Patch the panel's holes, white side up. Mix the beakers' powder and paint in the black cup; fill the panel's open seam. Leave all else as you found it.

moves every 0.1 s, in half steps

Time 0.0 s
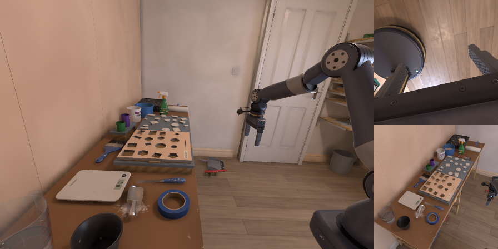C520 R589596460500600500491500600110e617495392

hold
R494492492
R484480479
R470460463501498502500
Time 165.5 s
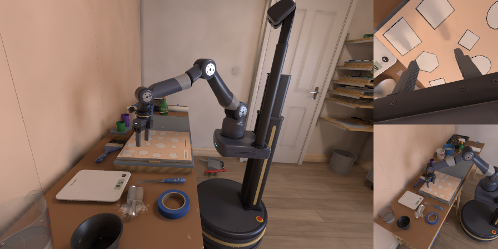C520 R449600444494600500528502596065e520510482

R472488596499486518500
R470492600499486518500
R470492600499486518500
R468490601500486520500
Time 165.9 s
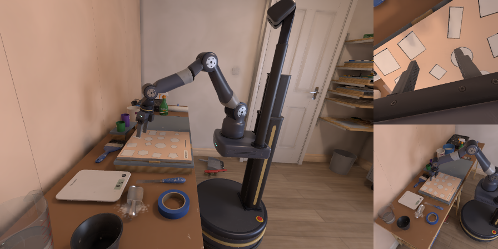C520 R442599465480598497516507598065e523501494

R469490598500486520500
R469490598499486518500
R470490600499486518500
R471492599502486519500
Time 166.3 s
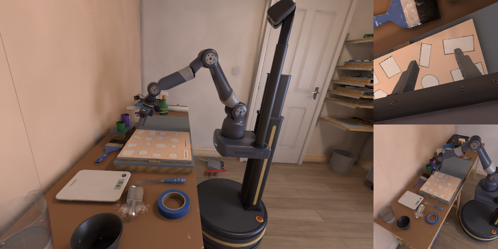C520 R435597487467594493504509600065e525497505

R470490597502486519500
R470490597499486518500
R470490597499486518500
R470490597500486520500
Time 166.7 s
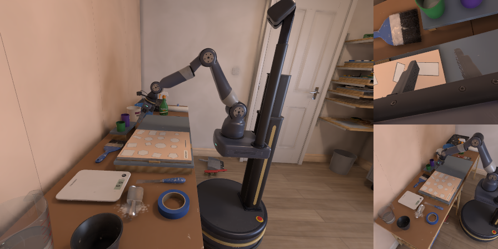C520 R428595508455589488492509599065e525495516

R469490598500486520500
R470490600499486518500
R472490596499486518500
R472490596500484520500
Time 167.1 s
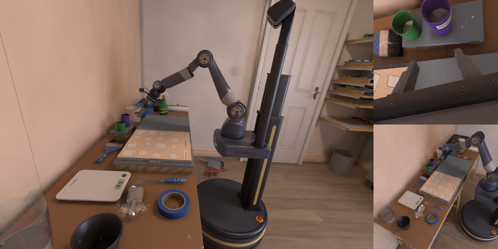C520 R421593530444581482481508598065e524497527

R470488597500484520500
R470488597500486520500
R472488596500486520500
R472490596500486520500
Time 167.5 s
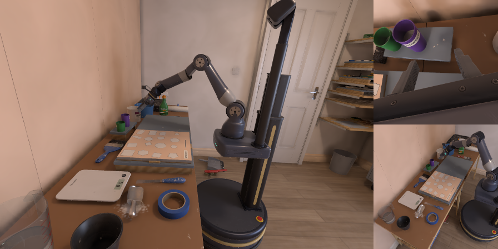C520 R415591552435572475469505595065e521502539

R472490593502486519500
R474488592500486517500
R479490576499488516500
R486494551498492511500
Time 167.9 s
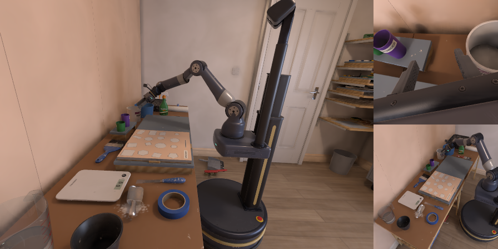C520 R409590570430564468459501591065e517511551

R492496526499496506500
hold
hold
hold
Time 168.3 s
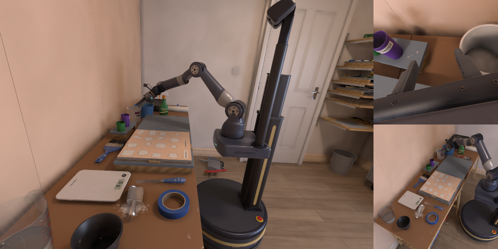C520 R409589572429563467458501591065e516514554

hold
hold
R503498498
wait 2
R502498499
hold
B500501500
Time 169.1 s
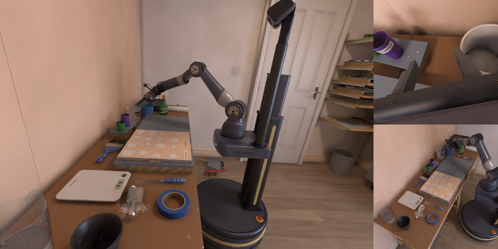C520 R409589571429563467459501591065e516513554

B500509500
B501523500
B501537500
B501548500
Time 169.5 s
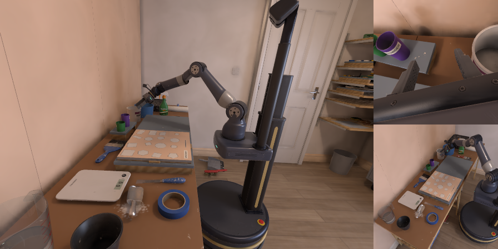C520 R409589563430563467458501591065e516513544

B501553500
B501554500
B501547500
B501537500
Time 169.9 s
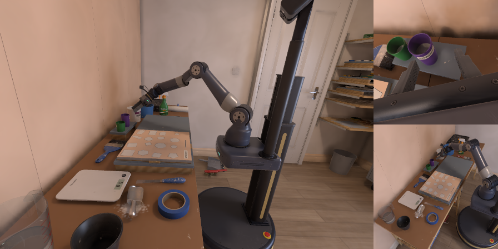C520 R409589539429563468459501591065e516513522

B501523500
hold
hold
hold
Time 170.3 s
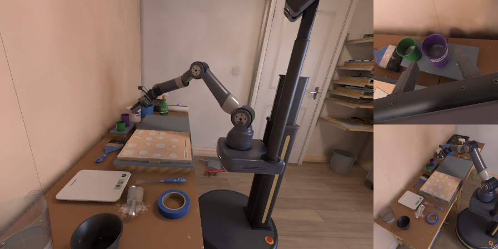C520 R409589534429563468459501591065e516513516

hold
hold
hold
hold
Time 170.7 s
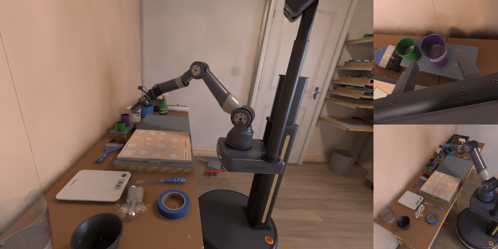C520 R409589534429563467459501591065e516513516

R494510495
R487522490
R481532484
R475536484501500502500
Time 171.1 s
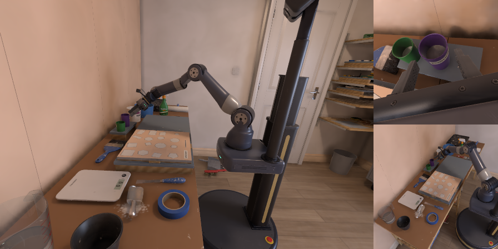C520 R405595531430563467458500591065e513517516

R471534484
R471530484
R472526486
R475522486
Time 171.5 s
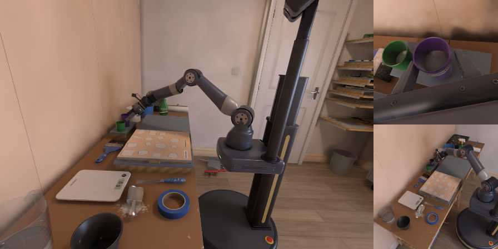C520 R398602528429563468458500591065e508524515

R483514490
R491508494
R496502498
hold
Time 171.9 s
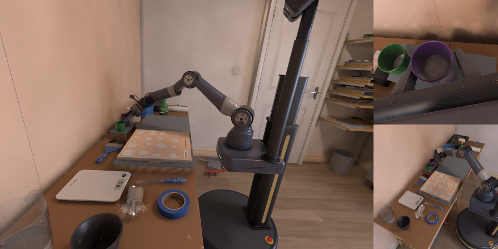C520 R396604527429563468458500591065e506527515

hold
R502498499500500500484
hold
hold
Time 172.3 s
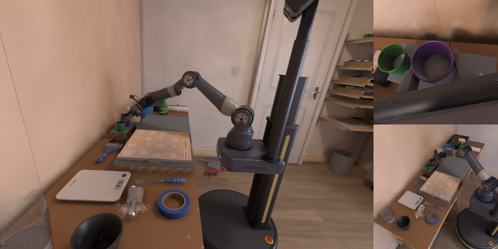C520 R396604527429563468458500591054e506527515

R503498500
R503496500
R503484500
R503466498
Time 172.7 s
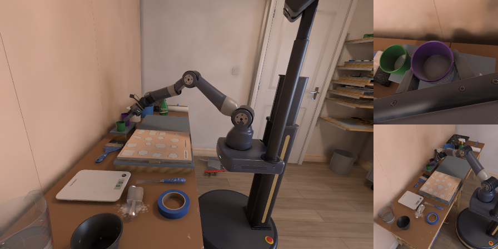C520 R396602527429563468458500591054e506526514

R504442489500498500500
R508422477
R515418456500494500500
R519422438500490500500
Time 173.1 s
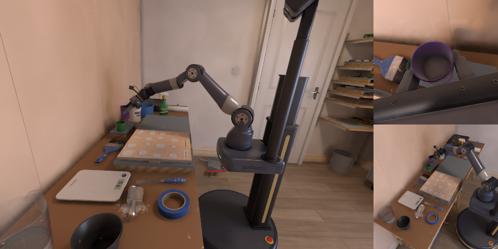C520 R398586520430563465455500590054e510517511

R522428429500490500500
R524430422500490500500
R525440414500488500500
R526452408500488500500
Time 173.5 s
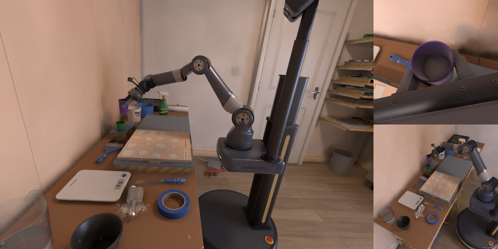C520 R403572502433563460448500586054e517506502

R527464410500492500500
R529474411500494500500
R527484410500492500500
R529492401498492501500
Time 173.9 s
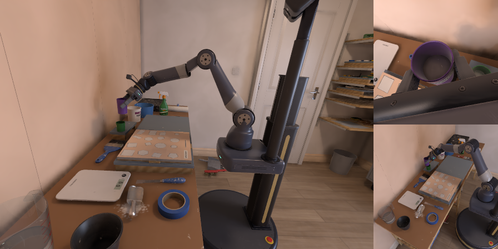C520 R409568482436563456444500583054e523499493

R530496400498494501500
R530496400500494500500
R529498398500494500500
R531498397500492500500
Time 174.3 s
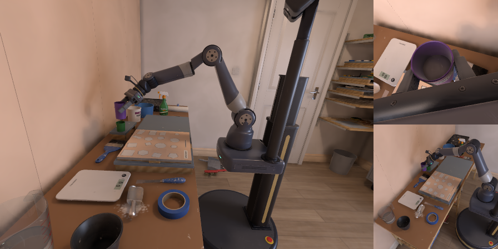C520 R415568459438563454440500580054e527494484

R531498397500492500500
R530498400499494498500
R530498400499494498500
R530496400500494500500
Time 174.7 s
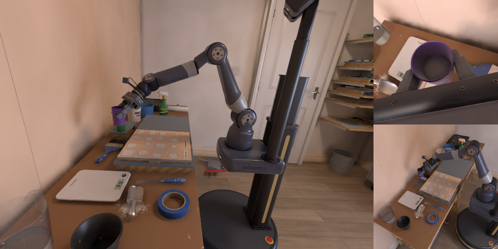C520 R421568436440563451436500577054e531492476

R530498400500494500500
R531498397498492501500
R532498399498492501500
R530498400500494500500
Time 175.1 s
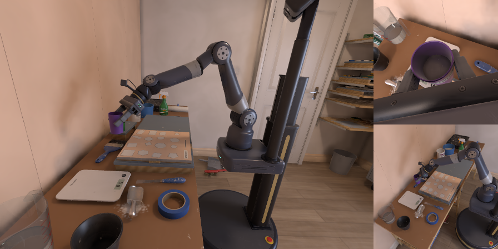C520 R427568413443563448432500574054e533492467

R529500401500494500500
R530502403500494500500
R529508408500494500500
R527514412498492501500
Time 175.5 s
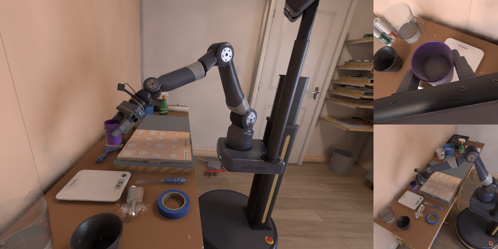C520 R433569392445563445429500571054e533493459

R527528412498490501500
R527538410500490500500
R527550415499490498500
R526560421499490498500
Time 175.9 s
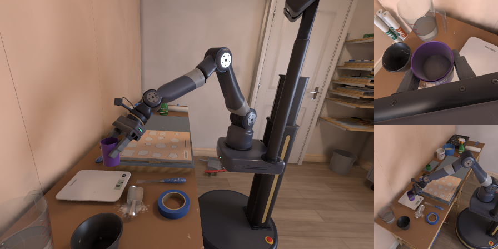C520 R439580372450563441424500565054e530499449

R522564429498490501500
R520560437498490501500
R516544455500492500500
R510526473
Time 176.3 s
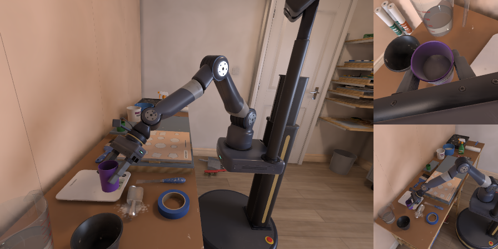C520 R442592360453563438420500560054e526507440

R506510488
R503502498
hold
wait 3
R502496506
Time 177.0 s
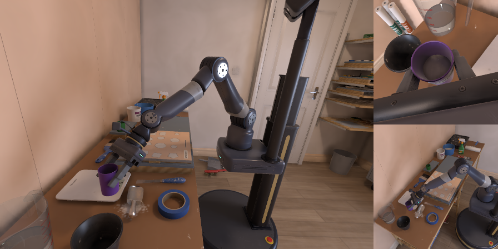C520 R442593359453563438420500560054e526509439

R500496507
hold
hold
hold
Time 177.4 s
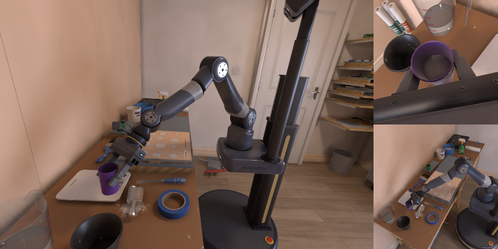C520 R442593359453563438420500560054e526508439

R502498493501498502500
R501496482502498503500
R501496464506498505500
R502496449512498509500
